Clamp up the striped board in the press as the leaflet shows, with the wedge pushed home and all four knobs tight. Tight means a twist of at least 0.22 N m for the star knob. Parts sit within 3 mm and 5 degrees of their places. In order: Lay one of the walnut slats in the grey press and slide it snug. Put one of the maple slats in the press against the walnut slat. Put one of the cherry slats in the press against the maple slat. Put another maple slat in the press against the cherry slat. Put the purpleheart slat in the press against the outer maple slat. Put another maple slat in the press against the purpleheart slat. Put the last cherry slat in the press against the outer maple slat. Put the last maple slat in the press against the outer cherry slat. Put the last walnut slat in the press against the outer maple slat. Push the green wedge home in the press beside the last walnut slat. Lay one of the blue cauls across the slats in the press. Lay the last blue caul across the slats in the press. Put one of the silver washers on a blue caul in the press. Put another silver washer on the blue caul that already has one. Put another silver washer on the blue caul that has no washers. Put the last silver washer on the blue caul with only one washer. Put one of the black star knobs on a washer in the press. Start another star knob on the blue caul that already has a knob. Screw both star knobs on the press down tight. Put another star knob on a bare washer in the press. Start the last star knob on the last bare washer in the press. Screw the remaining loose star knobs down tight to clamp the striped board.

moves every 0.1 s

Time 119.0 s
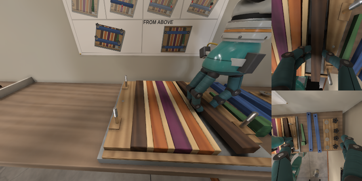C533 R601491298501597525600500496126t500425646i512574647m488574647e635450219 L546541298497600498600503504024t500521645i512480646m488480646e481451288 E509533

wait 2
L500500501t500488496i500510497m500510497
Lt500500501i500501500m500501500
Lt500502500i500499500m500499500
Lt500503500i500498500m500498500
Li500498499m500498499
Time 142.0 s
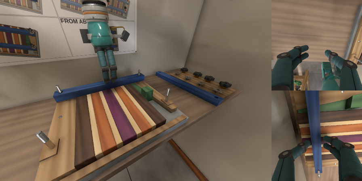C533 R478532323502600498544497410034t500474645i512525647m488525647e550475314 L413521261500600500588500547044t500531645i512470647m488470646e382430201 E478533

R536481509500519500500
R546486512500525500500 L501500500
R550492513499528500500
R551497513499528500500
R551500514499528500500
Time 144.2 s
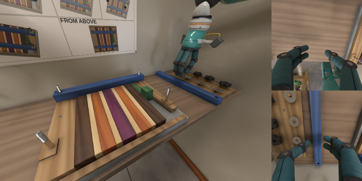C533 R552537343498600499416498446034t500474645i512525647m488525647e612468300 L413520261500600500588500547044t500531645i512470647m488470646e381430201 E478533

R501506498
R502512496
R502518495
R502520495
R501518497500501501500
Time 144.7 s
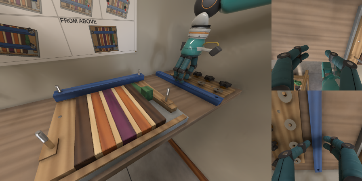C533 R552543341498600499416498446034t500474645i512525647m488525647e613471299 L413521261500600500588500547044t500531645i512470647m488470646e381430201 E478533

R501514499
R501508500500500500500
hold
R500500500
hold
Rt500504500i500496500m500495500
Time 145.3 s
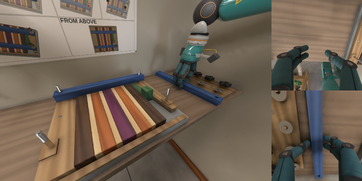C533 R553548341498600498416497446034t500474645i512525647m488525647e613472299 L413520261500600500588500547044t500531645i512470647m488470646e381430201 E478533

Ri500495500m500494500
Rt500504500i500495500m500494500
Rt500504500i500495500m500499499
Rt500511496i500492497m500491496
Rt500522491i500484494m500482493
R500499501t500527487i500480491m500478491
R500492500t500525488i500481492m500480492
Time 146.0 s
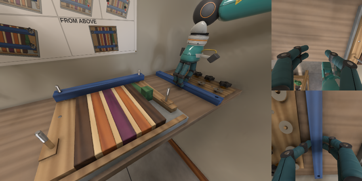C533 R553548341498600498416497446024t500479645i512520646m488520646e613472299 L413520261500600500588500547044t500531645i512470647m488470646e381430201 E478533

R499482500t500525488i500480492m500479492
R498468499500497500500
R495457497500494501500t500526488m500478492
R492452494500491500500
R488453491500486500500
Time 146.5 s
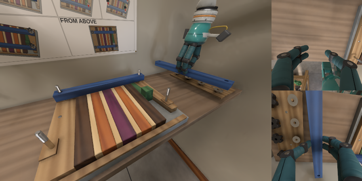C533 R551533340497600499419497441024t500479645i512520646m488520646e614465298 L413520261500600500588500547044t500531645i512470647m488470646e381430201 E478533

R480464481500480500500
R473477471499476500500
R469489465499473499500
R467496462500472500500e484501511
R466500461500472500500t500525489m500479493e482502512
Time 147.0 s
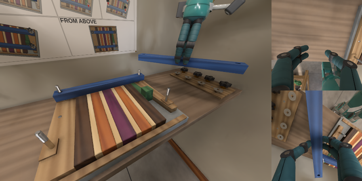C533 R537519324498600497454497411024t500479645i512520646m488520646e608463302 L413521261500600500588500547044t500531645i512470647m488470646e381430201 E478533

R466499460500472500500
R467499461500473500500
R467500462499473500500
R465500464499473500500t500524489i500481493m500480492
R463500465500474500500i500482493
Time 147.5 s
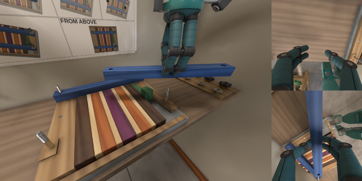C533 R518519303500600497504497400024t500479645i512520646m488520647e592467310 L413521261500600500588500547044t500531645i512470647m488470646e381430201 E478533

R459501469500476500500t500523490
R458503474500478500500m500481493
R458505477499479500500
R463508480500482500500
R476512487500489501500
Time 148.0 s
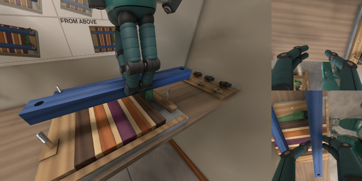C533 R497521289502600497544496410024t500479645i512520646m488520647e566471316 L413521261500600500588500547044t500531645i512470647m488470646e381430201 E478533

R490515494500495501500
R498510499
hold
hold
hold
